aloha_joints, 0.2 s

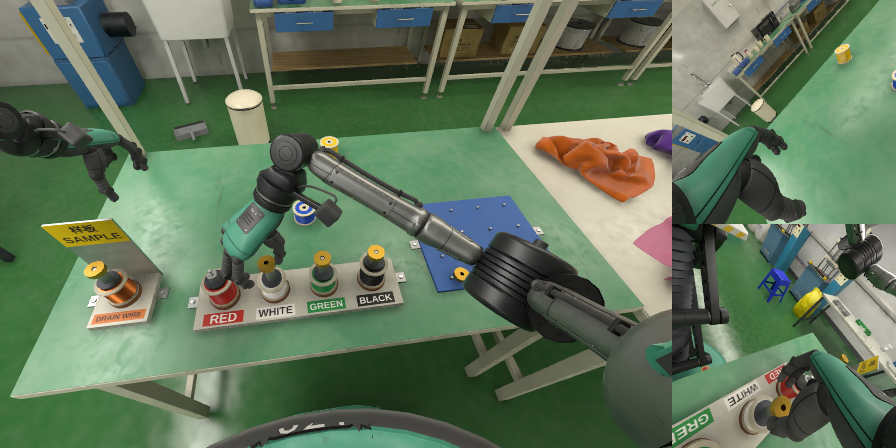R joints 47 12 -55 89 76 -88 -60, 369 81 121, 0 0 -100, -51 86 0, 47, tips 13 12 125, 24 74 125, 6 74 125, -10 41 66, -21 39 60. L joints 46 54 -36 84 65 -62 -2, 586 343 169, 1 0 -100, -96 29 -1, 74, tips 15 -2 125, 23 -91 125, 7 -91 125, -10 -40 66, -22 -39 59. Torso joints 338. Base. Head -8 49. Camera 96 -11 569, 62 -9 -78, -13 -99 1
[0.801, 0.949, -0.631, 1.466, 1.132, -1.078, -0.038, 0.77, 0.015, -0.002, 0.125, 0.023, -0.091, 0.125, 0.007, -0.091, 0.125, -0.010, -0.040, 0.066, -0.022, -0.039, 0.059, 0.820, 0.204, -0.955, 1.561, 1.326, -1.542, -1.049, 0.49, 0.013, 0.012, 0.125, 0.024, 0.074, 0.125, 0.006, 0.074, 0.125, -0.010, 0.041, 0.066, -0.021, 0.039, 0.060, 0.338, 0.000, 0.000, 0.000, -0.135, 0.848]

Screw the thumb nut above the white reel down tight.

[0.798, 0.952, -0.629, 1.464, 1.137, -1.076, -0.042, 0.77, 0.015, -0.002, 0.125, 0.023, -0.091, 0.125, 0.007, -0.091, 0.125, -0.010, -0.040, 0.066, -0.021, -0.039, 0.059, 0.813, 0.171, -0.979, 1.571, 1.304, -1.528, -1.008, 0.41, 0.015, 0.020, 0.124, 0.024, 0.074, 0.125, 0.006, 0.074, 0.125, -0.010, 0.041, 0.066, -0.022, 0.039, 0.059, 0.338, 0.000, 0.000, 0.000, -0.137, 0.846]
